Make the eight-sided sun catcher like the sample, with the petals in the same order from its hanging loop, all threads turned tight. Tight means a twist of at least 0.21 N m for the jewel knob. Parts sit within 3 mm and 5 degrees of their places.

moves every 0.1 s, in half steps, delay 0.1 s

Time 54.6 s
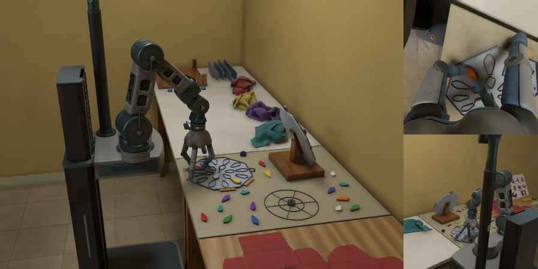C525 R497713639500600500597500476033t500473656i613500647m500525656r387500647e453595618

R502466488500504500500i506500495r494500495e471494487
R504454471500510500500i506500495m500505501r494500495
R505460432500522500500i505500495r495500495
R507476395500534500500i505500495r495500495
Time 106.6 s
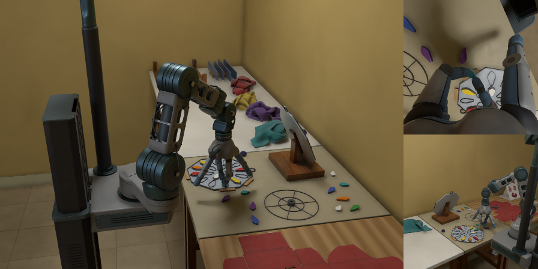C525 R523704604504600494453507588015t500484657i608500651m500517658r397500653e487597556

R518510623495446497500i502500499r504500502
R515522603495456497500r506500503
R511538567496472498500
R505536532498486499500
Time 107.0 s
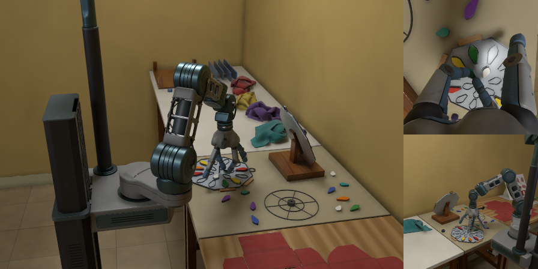C525 R525708622506599491432511572015t500484657i609500650m500517658r401500655e495603574

R501520510
hold
hold
hold
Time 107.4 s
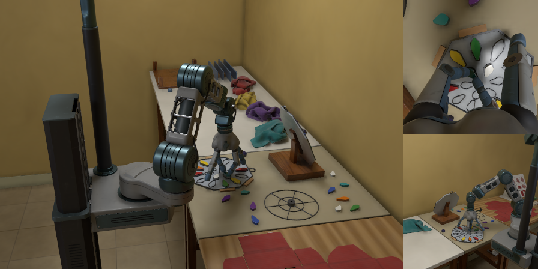C525 R526711623507599492430511571015t500484657i609500650m500517658r403500656e496604576

R502506501503504499500
R502512501503508499500
R502510501502508501500
R499506502504504502500
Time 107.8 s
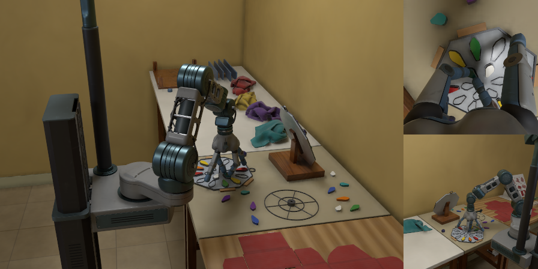C525 R526712623506600493433510574015t500484657i609500650m500517657r403500656e496604577

R499504502508500506500
R500506500510500510500
R501506498509500509500
R501506498508500506500e503508486
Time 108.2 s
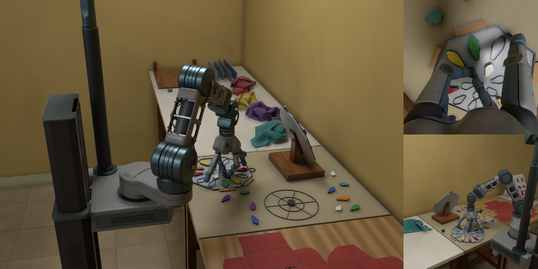C525 R526713624501600498433502574014t500484657i609500650m500516657r403500656e498604574

Rt500504498i502500498m500493496r497500498
Rt500505498i504500497r494500497
hold
Ri503500498r495500497
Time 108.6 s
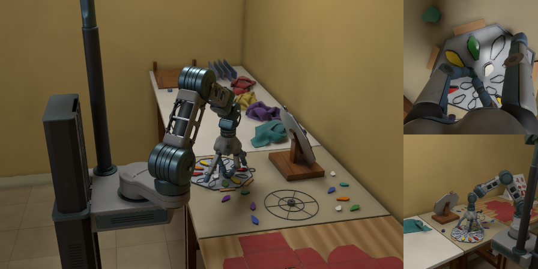C525 R526713624500600501433499574014t500483657i612500648m500516656r398500653e498605573

hold
R501502498t500504498i502500498m500496498r496500498
R504500497t500498499i506500495m500502500r490500494
R505496496t500492500i509500492m500509501r487500491
R505490496t500490501i509500492m500511501r486500490
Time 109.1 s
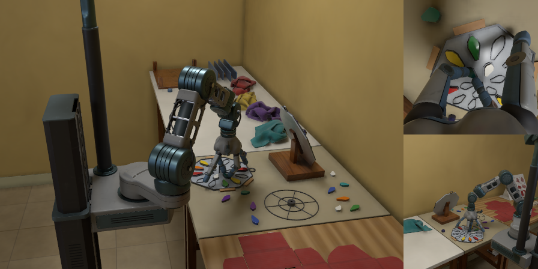C525 R526713624500600501433499574015t500483656i616500645m500517656r390500649e498605572

R508476493500502500500t500492501
R517458489500506500500r493500495
R543456475500516500500r496500496
R574470456499530502500
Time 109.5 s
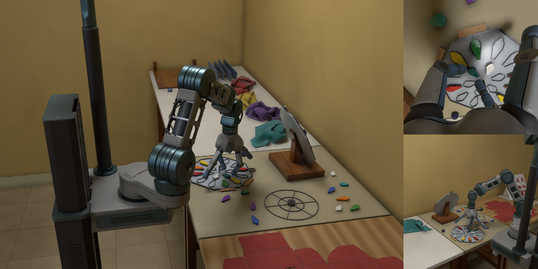C525 R529707622500600501435499576035t500473658i623500638m500527657r378500640e498603569

R599486442499538502500
R609494436500542500500
R609498436500542500500
R609500436498542499500
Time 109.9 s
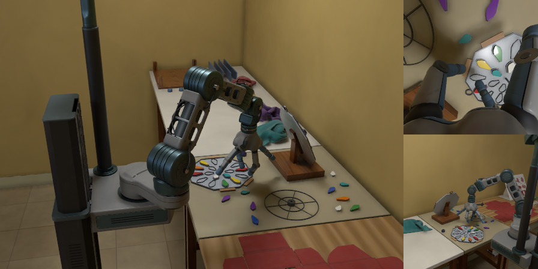C525 R549704610499600501459499591035t500473658i624500638m500527657r376500638e506605564

R611502437498542499500
R608500438499542497500
R608500435499542497500e554534484
R609500436499542497500
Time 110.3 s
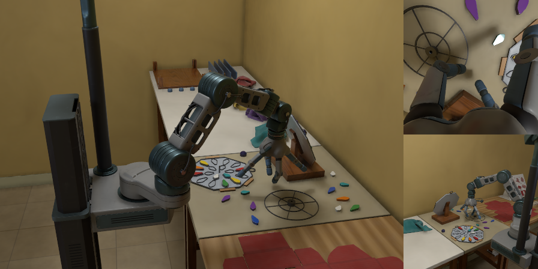C525 R572704597499600500488500599035t500473658i624500638m500527657r376500638e518610562

R609502436500542500500
R610500439501542498500
R608500438499542497500
R607500437499542497500
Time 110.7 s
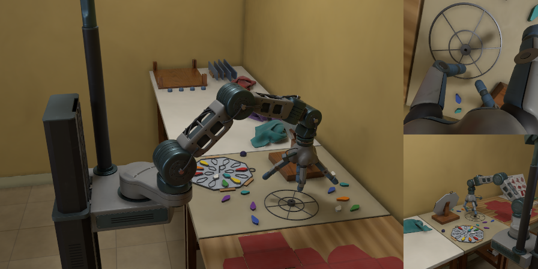C525 R598704582499600500522500597035t500473658i624500638m500527657r376500638e532619559

R607506440498540499500
R606516441498540499500
R585532452499532497500
R550546470499518497500
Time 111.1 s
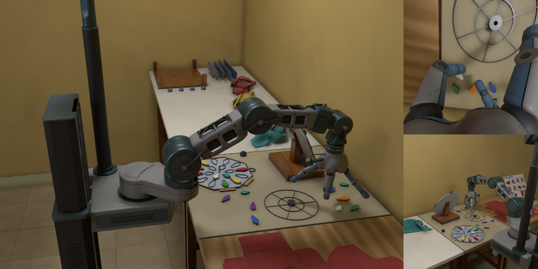C525 R618707570499600500548500588035t500473658i624500638m500527657r376500638e548634560

R521542486499508497500
R507522499
hold
hold
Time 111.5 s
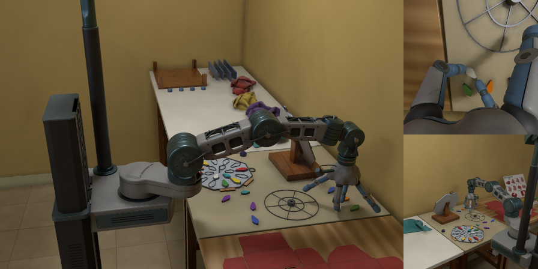C525 R621713568500600500551500586035t500473658i624500638m500527657r376500638e550638560

R500500500
Rt500505500m500496500
R500508500
R500514500t500505500m500496500
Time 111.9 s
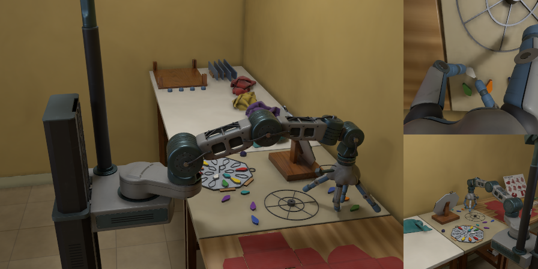C525 R621713568500600500551500586031t500475658i624500638m500526657r376500638e550638560

R500512500t500505500m500496500
Rt500505500m500496500
Rt500505500m500496500
Rt500501500m500499500
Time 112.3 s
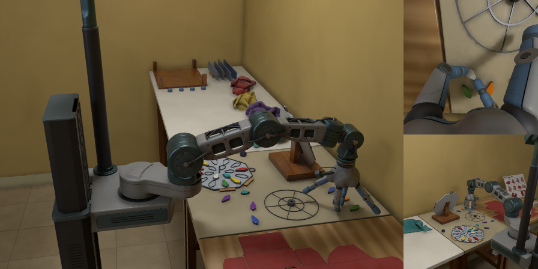C525 R621715568500600500551500586021t500481658i624500638m500521657r376500638e550639560

Rt500504498i499500501m500495498r501500501
Rt500507497i495500504m500490496r504500504
Rt500507497i493500506m500490496r507500506
Ri493500505r507500506
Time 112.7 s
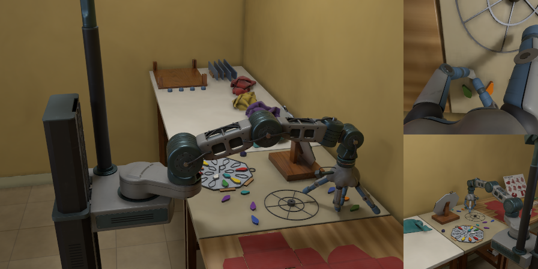C525 R621714568500600500551500586015t500485657i621500640m500518657r378500640e550639560

Ri493500505r507500505
R500500500i493500505r507500505
R500498500i493500505r507500505
R496484503i493500505r507500505
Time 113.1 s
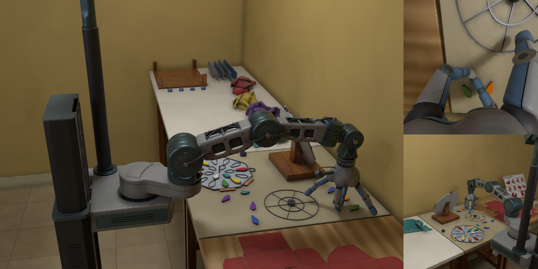C525 R621714568500600500551500586015t500485657i613500647m500518657r387500647e550639560

R493460505500496500500i493500504r507500505e486482497
R468448517501478498500i493500504r507500504
R430454533501454498500i493500504
R399466548499436497500
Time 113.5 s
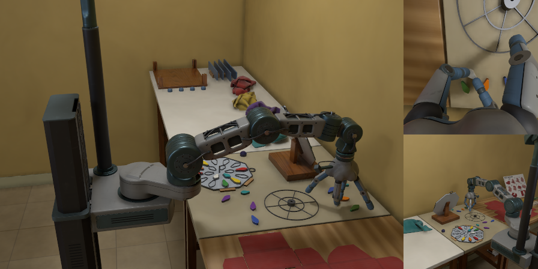C525 R617707571501600500542499591015t500485657i605500652m500518657r395500652e543629559

R384482556499426497500i495500503r504500502
R381496561499422497500i495500502r504500502
R382502564498420499500
R385500570498420499500i498500501r503500501
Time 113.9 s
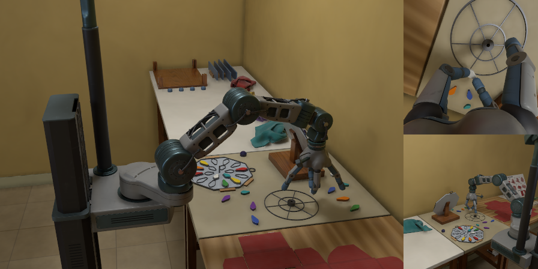C525 R590704584504600500482500598015t500485657i598500655m500518657r400500655e525614558

R390500575498420499500e429470510
R392500578496422498500r502500501
R393500581496422498500
R398500588496422498500
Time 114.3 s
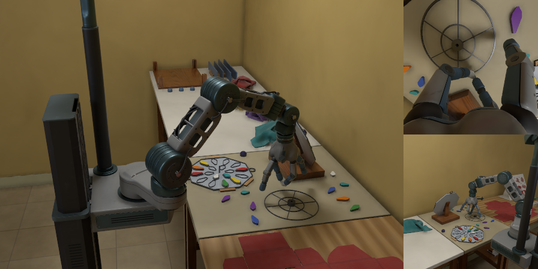C525 R568704600506600501432504573015t500485657i597500656m500518657r402500656e510608561

R400500589495422497500
R400500589496422495500
R402500590495420497500
R403502588495422497500
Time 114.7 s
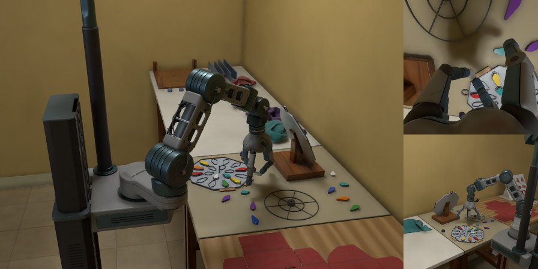C525 R549704616508600501405508531015t500485657i597500656m500518657r402500656e501604568

R403508587493424496500
R420520573495436497500
R447538549496458498500e486516534
R475538521500480500500
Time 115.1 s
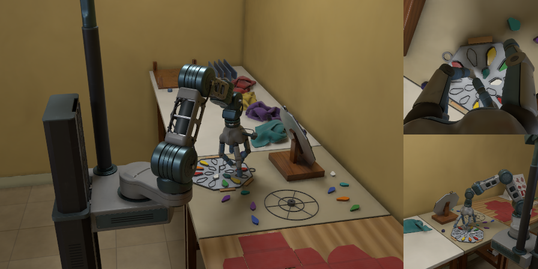C525 R530708633510599501403510479015t500485657i597500656m500518657r402500656e497605577

R493520505
R499504502500498500500
R502500501500500500500
R500500500
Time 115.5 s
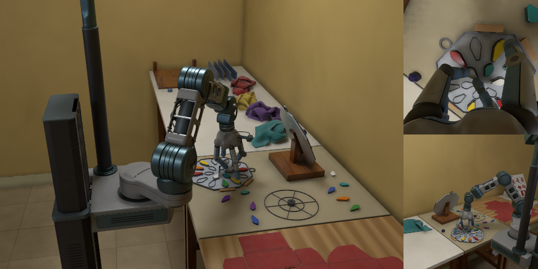C525 R529711634510599502404510475015t500485657i597500656m500518657r402500656e497606578

hold
R502506501
R502510501
R500510500499502502500
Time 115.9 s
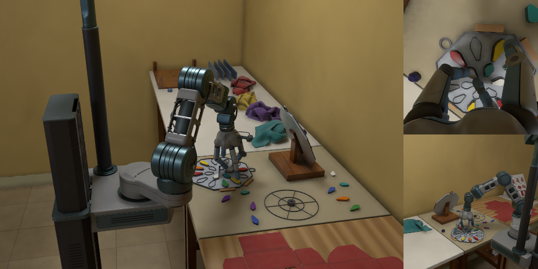C525 R529712634510599502403510476015t500485657i597500656m500518657r402500656e497607579

R498508499500502504500
R498506499499500511500
R500506500497500514500
R500506500495500513500
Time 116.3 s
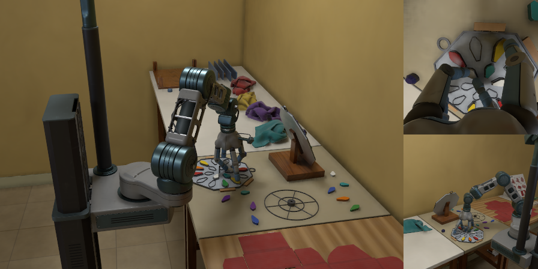C525 R529713634505600501403506477015t500484657i597500656m500518657r402500656e499608580

R500506500497500510500
R501506498499500506500
hold
Rt500502500m500497499
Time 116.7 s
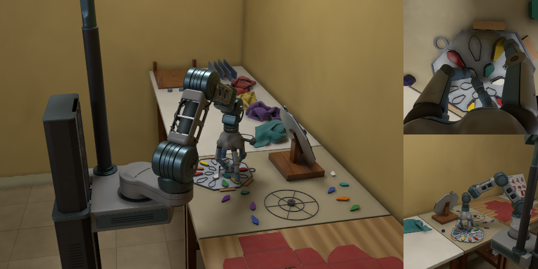C525 R529713634500600500403500477003t500489655i597500656m500511654r402500656e501609581

Rt500501500
Rt500501500
Rt500501500m500498500
hold
Rt500501500
Rt500502499m500498499
Rt500498502i502500499m500503502r498500499
Rt500499503i527500482m500503504r474500482
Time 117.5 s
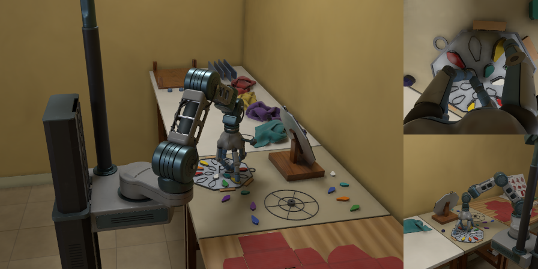C525 R529713634499600500403499477000t500491655i597500656m500509654r402500656e502609580

Rt500500503m500502504r474500482
Rt500501502m500499502
Rr493500495
Rt500482500m500516500r497500498
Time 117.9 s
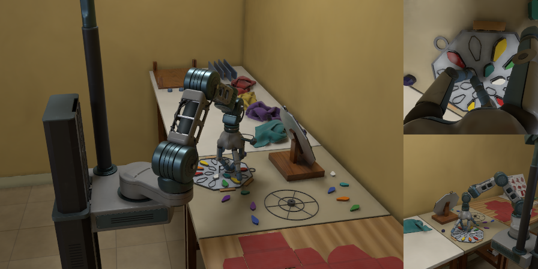C525 R529713634500600500403500477000t500493657i624500638m500510657r377500639e501609580

Rt500468499m500530499
Rt500466499m500532499
Rt500484500m500525499
Rt500498501m500522501
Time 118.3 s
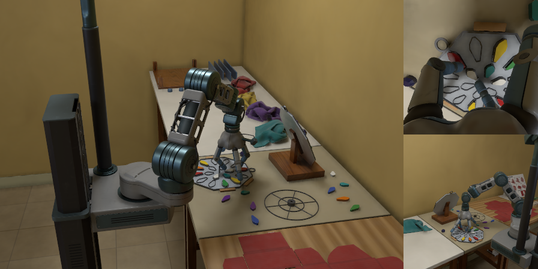C525 R531713634499600500403499477050t500460656i624500638m500530653r376500638e502609580

R491504500t500505501m500520503
Rt500505501m500520505
Rt500504500m500520505
Rt500503500m500520506
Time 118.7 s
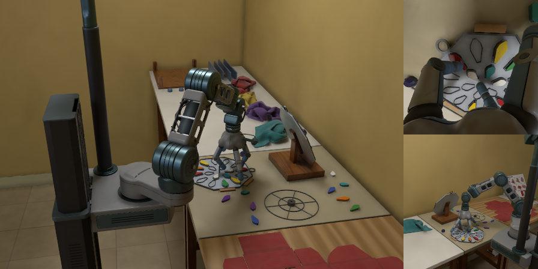C525 R531713634500600500403500477047t500466657i624500638m500532653r376500638e502609580

Rt500502500m500521506
Rm500521507
Rt500499500m500522507
Rm500522507
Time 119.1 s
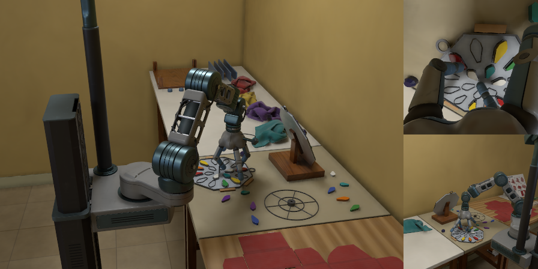C525 R531712634499600500403499477046t500467657i624500638m500532655r376500638e502609580

Rm500523506
Rm500523506
R491508500m500524505
R493504501m500524505
R493498501
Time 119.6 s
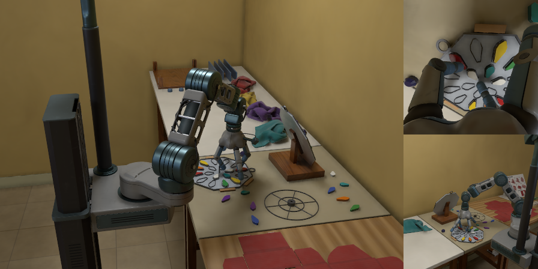C525 R531712634498600500403498477049t500466657i624500638m500534658r376500638e502609580

R493482492499502497500
R493460478498508499500
R502456446500526500500m500518502
R512470411501546498500m500508500
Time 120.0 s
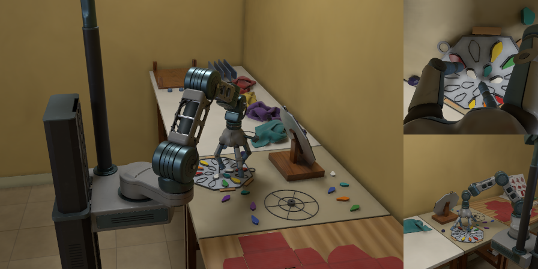C525 R531706629499600500401499485067t500466657i624500638m500552662r376500638e500605575

R521486382500558500500m500487497
R523494374500562500500m500482496
R524498375498562499500m500484497
R523500374497562501500e473492431
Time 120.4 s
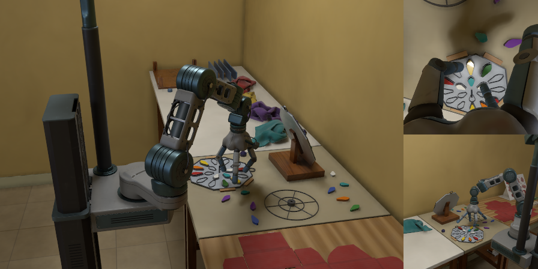C525 R536704604500600500404500528053t500466657i624500638m500538658r376500638e495600558

R523500374499562502500m500496499
R523500374500562500500
R523500374498562499500
R523502374497562501500
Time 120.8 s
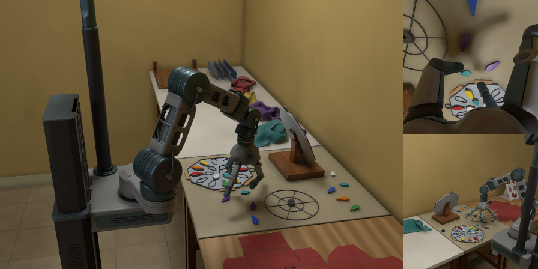C525 R541704578500600500426500567049t500466657i624500638m500534657r376500638e490599545

R523506376498562499500
R521518380500560500500
R516532407500546500500
R509548446498526499500
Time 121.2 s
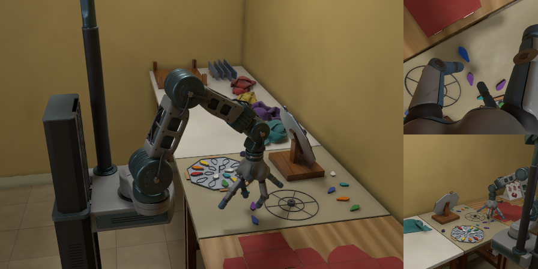C525 R545707554500600501459499591049t500466657i624500638m500534657r376500638e490599537

R504542480498510499500
hold
R501504498
hold
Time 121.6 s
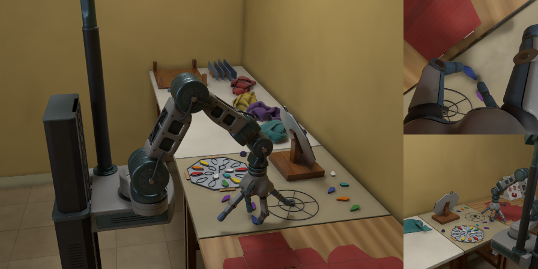C525 R545713551500600500464500593049t500466657i624500638m500534657r376500638e492601536

hold
hold
R499500502t500501500m500499500
R501506503t500505500m500495500
R501512503500498500500
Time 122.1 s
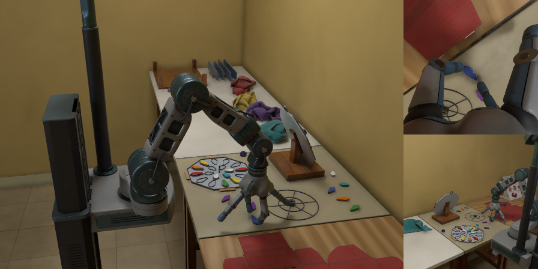C525 R545713551500600500463500593048t500467657i624500638m500534657r376500638e493601537

R502512501t500505500m500495500e504510500
Rt500505500m500495500
Rt500500501m500495500
Rt500501499m500498499
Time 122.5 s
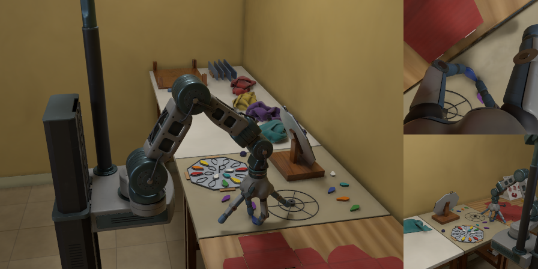C525 R546715551500600500463500593037t500472658i624500638m500528658r376500638e493602537

Rt500504498i497500503m500494497r502500502
Rt500506498i493500506m500493497r505500504
Rm500493497r506500506
Rt500504499i493500505m500494498r507500506
